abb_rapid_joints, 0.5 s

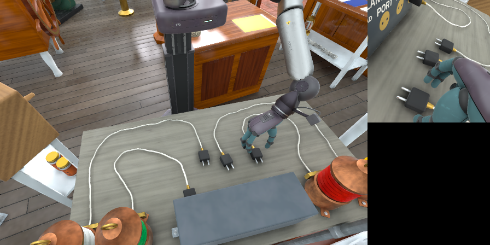R joints -60 94 -58 66 33 54 120, 598 160 894, 25 -2 -97, -6 -100 0, 55, tips 14 12 124, 24 81 125, 6 82 125, -10 40 66, -21 39 60. Torso joints 880. Base. Camera 884 -147 1477, -61 10 -78, 20 98 -4
MoveAbsJ [-59.6,94.1,-58.2,66.1,33.0,54.4,120.3], vmax, fine, tool0;
g_MoveTo 54.9;
Set_thumb [14.4,11.7,124.3];
Set_index [23.8,81.3,125.3];
Set_middle [5.7,82.0,125.3];
Set_ring [-10.1,40.5,65.8];
Set_little [-21.3,38.7,59.5];
Set_torso [880.2];
Set_base [0.0,0.0,0.0];

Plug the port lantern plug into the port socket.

MoveAbsJ [-57.3,97.3,-57.5,61.2,32.9,54.7,121.6], vmax, fine, tool0;
g_MoveTo 54.8;
Set_thumb [13.9,11.0,124.3];
Set_index [23.3,81.9,125.9];
Set_middle [6.1,81.6,125.9];
Set_little [-20.9,38.7,59.7];
